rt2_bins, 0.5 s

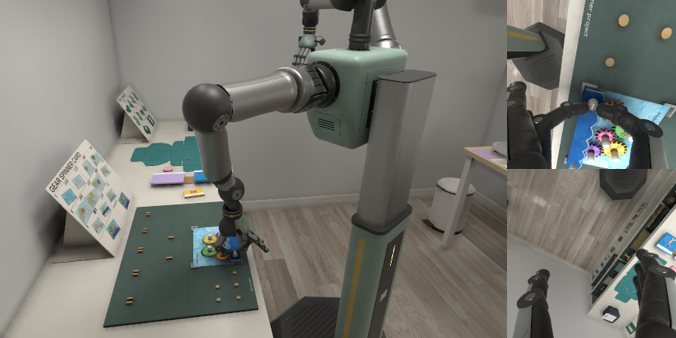R 557 -404 487, 0 0 -100, 0 100 0, 126, tips 0 -75 145, 23 74 147, 0 74 147, -23 74 147. L 150 416 34, -1 -4 -100, 42 91 -4, 8, tips 0 15 129, 23 -95 135, 0 -11 131, -23 -95 135. Base. Camera -521 987 744, 65 -63 -42, -69 -72 1

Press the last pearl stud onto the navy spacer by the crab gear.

0 128 127 128 128 128 128 0 128 128 128 128 128 128 128 128 128 128 128 128 128 128 120 128 128 128 255 128 129 129 128 128 128 128 129 128 128 128 128 128 128 128
